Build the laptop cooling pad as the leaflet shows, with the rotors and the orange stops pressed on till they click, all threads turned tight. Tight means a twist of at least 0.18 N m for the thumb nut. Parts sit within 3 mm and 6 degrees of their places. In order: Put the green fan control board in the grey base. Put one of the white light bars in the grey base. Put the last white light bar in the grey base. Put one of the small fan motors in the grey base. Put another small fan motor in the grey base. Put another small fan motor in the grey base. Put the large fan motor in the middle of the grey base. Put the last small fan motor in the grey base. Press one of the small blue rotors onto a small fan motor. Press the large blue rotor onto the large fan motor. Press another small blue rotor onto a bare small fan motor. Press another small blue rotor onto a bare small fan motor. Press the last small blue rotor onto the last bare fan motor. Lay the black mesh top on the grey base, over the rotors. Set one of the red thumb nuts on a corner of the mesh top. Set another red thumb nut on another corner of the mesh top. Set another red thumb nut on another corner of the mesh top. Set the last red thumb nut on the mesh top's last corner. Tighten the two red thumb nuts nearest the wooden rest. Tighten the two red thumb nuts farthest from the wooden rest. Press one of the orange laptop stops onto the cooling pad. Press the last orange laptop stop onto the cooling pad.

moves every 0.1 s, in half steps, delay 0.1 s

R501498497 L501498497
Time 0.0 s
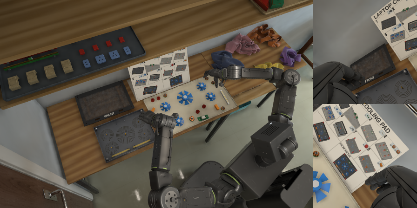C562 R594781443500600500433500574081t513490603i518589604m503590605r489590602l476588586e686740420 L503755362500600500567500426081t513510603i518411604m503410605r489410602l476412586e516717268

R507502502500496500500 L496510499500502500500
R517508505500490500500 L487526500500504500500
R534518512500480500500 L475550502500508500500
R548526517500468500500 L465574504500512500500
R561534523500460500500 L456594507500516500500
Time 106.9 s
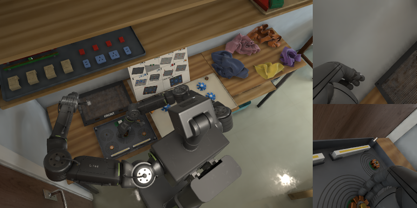C562 R464833374500600500430500429037t512514605i520563605m505564605r492535547l482535543e547765407 L406767392500600500533500406081t513510603i518411604m503410605r489410602l476412586e419707296

Rr500499505l501498505
R502496499
R504478499r500500503l500500502
R504454501r500500502l500500501e503474520
R518428509500510500500l500500501e518458540
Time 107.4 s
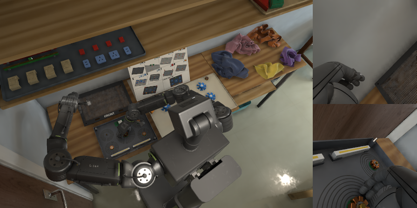C562 R464832374500600500430500429043t512512605i520567605m505567605r492534553l482533548e547765407 L406767392500600500533500406081t513510603i518411604m503410605r489410602l476412586e419707296

R532414519500520500500r500500502
R550426529500532500500
R564448539500540500500
R573474544498544501500
R575488546498546501500
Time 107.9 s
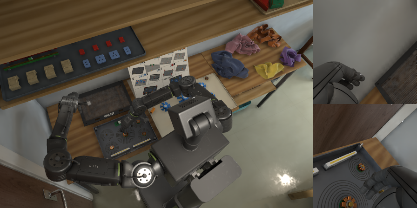C562 R471818378499600501419500441043t512511605i520567605m505567605r492534556l482533549e557756417 L406767392500600500533500406081t513510603i518411604m503410605r489410602l476412586e419708296

R575494546497548499500
R575496546499548498500
R575498546500548500500l500499501
R575498546500548500500
R575498546500548500500
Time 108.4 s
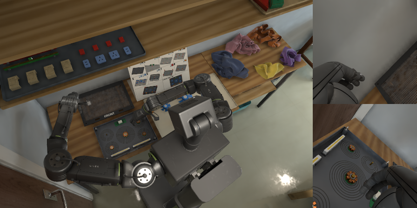C562 R486816388500600500404500472043t512511605i520567605m505567605r492534556l482533550e577757421 L406767392500600500533500406081t513510603i518411604m503410605r489410602l476412586e419708296

R575498546500546500500
R575498546500546500500
R573498546500548500500
R573498546501548497500e574492487
R575498546501548497500e569486486
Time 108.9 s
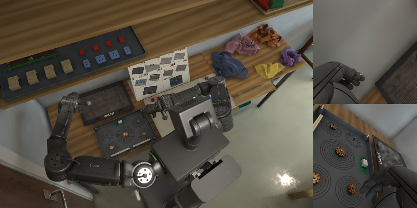C562 R502816398499600500400499507043t512511605i520567605m505567605r492534556l482532550e597759418 L406767392500600500533500406081t513510603i518411604m503410605r489410602l476412586e419708296

R573498546502548499500
R573498546500548500500
R573498546500548500500
R575498546500546500500
R575498546500548500500
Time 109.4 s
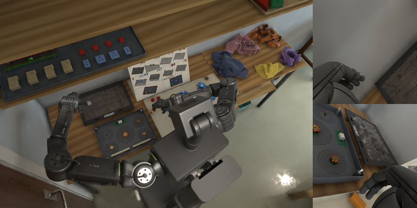C562 R518816408500600500409500542043t512511605i520567605m505567605r492534556l482532550e612756415 L406767392500600500533500406081t513510603i518411604m503410605r489410602l476412586e419707296

R575496546500548500500
R573496546500548500500
R573496546502548499500
R573498544501548497500
R573498544501548497500
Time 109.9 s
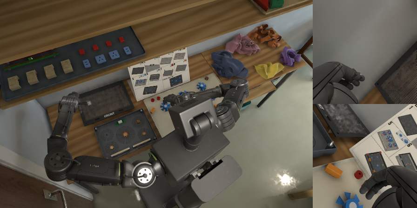C562 R533815418499600500429500571043t512511605i520567605m505567605r492534556l482532550e624751410 L406767392500600500533500406081t513510603i518411604m503410605r489410602l476412586e419707296

R573498546500546500500
R573498546500546500500
R573496546500548500500
R573496546501548497500
R573496546501548497500
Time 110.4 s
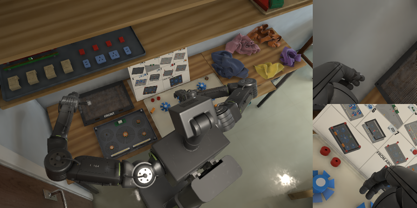C562 R549815428499600500458500591043t512511605i520567605m505567605r492534556l482532550e631744407 L406767392500600500533500406081t513510603i518411604m503410605r489410602l476412586e419707296

R573498546502548499500
R575498546500548500500
R573496544500548500500
R573496546500548500500
R573496546502548499500
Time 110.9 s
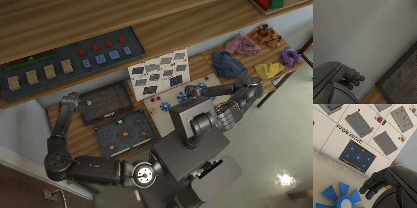C562 R565814438500600500492500600043t512511605i520567605m505567605r492534556l482532550e636738404 L406767392500600500533500406081t513510603i518411604m503410605r489410602l476412586e419707296

R573498544502548499500
R570496541499546498500
R559496535499538498500
R545496527500528500500
R527498516502516499500
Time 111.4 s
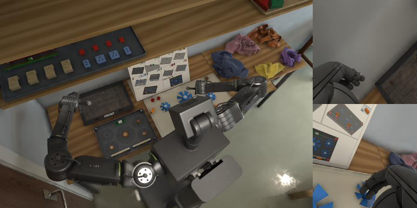C562 R580814447500600499526501597043t512511605i520567605m505567605r492534556l482532550e638734403 L406767392500600500533500406081t513510603i518411604m503410605r489410602l476412586e419707296

hold
hold
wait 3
R499498498
R499498496
hold
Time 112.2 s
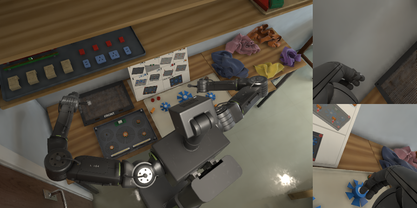C562 R583814450500600500533500594043t512511605i520567605m505567605r492534556l482532550e638734403 L406767392500600500533500406081t513510603i518411604m503410605r489410602l476412586e419707296

hold
R499500498
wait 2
B500500501
B496498511
B491494528
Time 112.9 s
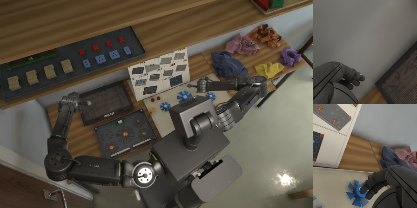C562 R582814449500600500532500595043t512511605i520567605m505567605r492534556l482532550e638734403 L406767391500600500534500406081t513510603i518411604m503410605r489410602l476412586e419707296

B486490544
B483488552
B484489549
B488492537
B494497518
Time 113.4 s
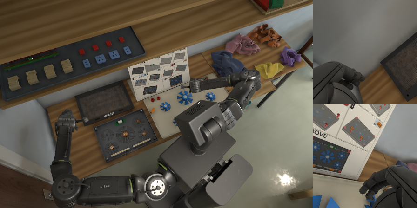C562 R568814450500600500517500599043t512511605i520567605m505567605r492534556l482532550e631734413 L403767364500600501548501412081t513510603i518411604m503410605r489410602l476412586e431707274

hold
hold
hold
hold
hold
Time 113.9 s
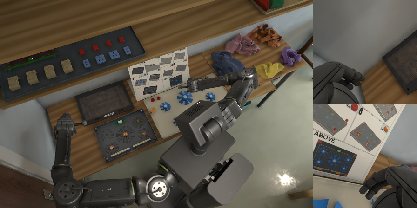C562 R566814450500600500515500599043t512511605i520567605m505567605r492534556l482532550e629734414 L402768362500600500550500413081t513510603i518411604m503410605r489410602l476412586e433707270

hold
hold
hold
hold
hold
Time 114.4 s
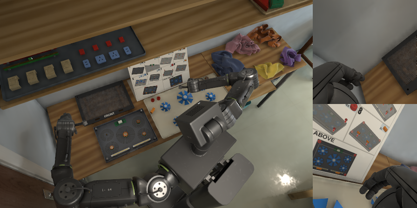C562 R566814450500600500515500599043t512511605i520567605m505567605r492534556l482532550e629734414 L402767362500600500550500413081t513510603i518411604m503410605r489410602l476412586e433707270

R506500511500506500500t500502500i500498500m500498500
R510500524500514500500t501504500
R518502545500526500500t501514498i499494500m500494499r500500498l501501498
R523502560500534500500t500503500i500499500m500499500r500500499l500501500
R530504568500540500500t501512498i500493499m500493499r500500498l500500499
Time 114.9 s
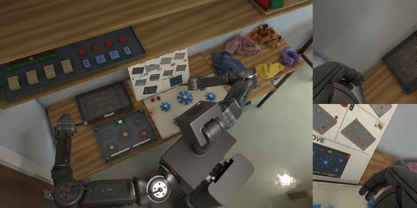C562 R568814455500600500524500597031t513520604i519563605m505563605r492534555l482533549e628735415 L403767361500600500550500413081t513510603i518411604m503410605r489410602l476412586e433707270

R535502568502542499500t500495500i501501500m500501500r500500501l500500501
R541502564502544499500
R548502558502544499500t499492501m500503501
R553502549500544500500
R556504544500544500500
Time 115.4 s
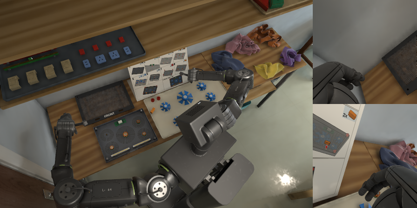C562 R576815469500600500553500585035t513516604i520563605m505563605r492534555l482533550e625738416 L403767361500600500550500413081t513510603i518411604m503410605r489410602l476412586e433707270

R560504538502544499500
R566504532502544499500
R572502526502544499500
R577504520502544499500
R579512513502544499500
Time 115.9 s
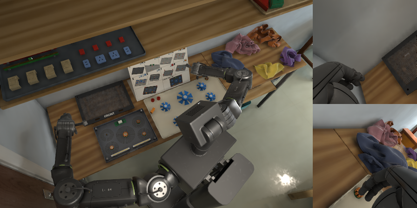C562 R590816477500600500578500563036t512515604i520563605m505563605r492534556l482533550e624740417 L403767362500600500550500413081t513510603i518411604m503410605r489410602l476412586e433707270

R577522509500540500500
R561534504500530500500
R539540501500520500500
R518532498
hold
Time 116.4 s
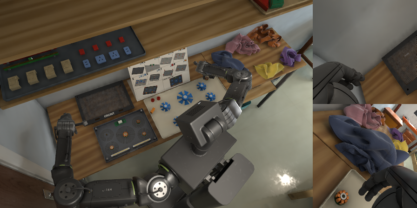C562 R603823478500600499590501543036t512515604i520563605m505563605r492534556l482533550e624741416 L403767361500600500550500413081t513510603i518411604m503410605r489410602l476412586e433707270

hold
hold
hold
R503504509
R508514523502498499500
R511528537502496499500
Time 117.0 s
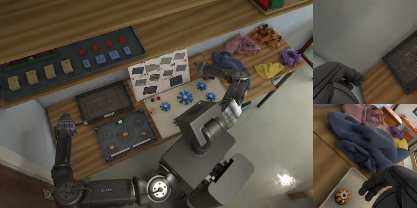C562 R603824479500600500591500542036t512515604i520563605m505563605r492534556l482533550e623743416 L403767361500600500550500413081t513510603i518411604m503410605r489410602l476412586e433707270

R512540540
R509544531
R505542515
R503528503
R501512497
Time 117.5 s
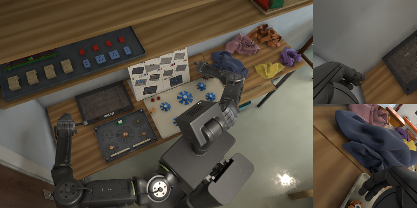C562 R605832486500600500590500543036t512515604i520563605m505563605r492534556l482533550e616750417 L403767362500600500550500413081t513510603i518411604m503410605r489410602l476412586e433707270

hold
hold
hold
Rt500506500i500495500m500495500
hold
Rt500505500i500495500m500495500
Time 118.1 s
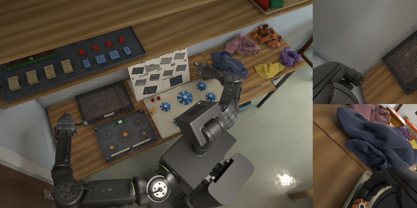C562 R605834486500600500590500544034t512516604i520562605m505562606r492534556l482533550e616751417 L403767361500600500550500413081t513510603i518411604m503410605r489410602l476412586e433707270

Rt500504500i500495500m500494500
Rt500504500i500496500m500495500
Rt500504500i500495500m500494500
Rt500499500i500495500m500500499
Ri500497500m500500499
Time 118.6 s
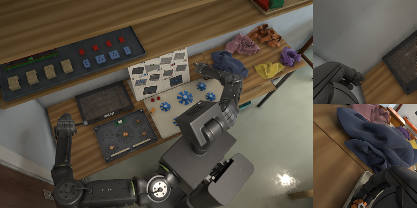C562 R605834486500600500590500544021t513522605i520555605m505555606r492534556l482533550e616751417 L403767361500600500550500413081t513510603i518411604m503410605r489410602l476412586e433707270

Rt500506499i499499500m500496499r500500499l500500499
Rt501510498i499500499m500495499r500500498l500500498
R499488498t501507498m500496499r500500497
R499468498t500507499l500500498
R492438494500496500500i500498500m500495499r500500498l500500498
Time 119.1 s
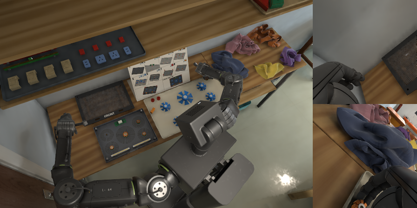C562 R605834486500600500590500544019t513522604i520554605m505555606r492534554l482533549e616751417 L403767362500600500550500413081t513510603i518411604m503410605r489410602l476412586e433707270

R478412486500492500500t499507499i500497500r500500498
R452412472500482500500m500494498l501501498e532442501
R419434456500472500500t500509498r500501498
R392462445498462501500i499497499l500501498
R377484439498458501500t500510497m500493497r500501498e485490512
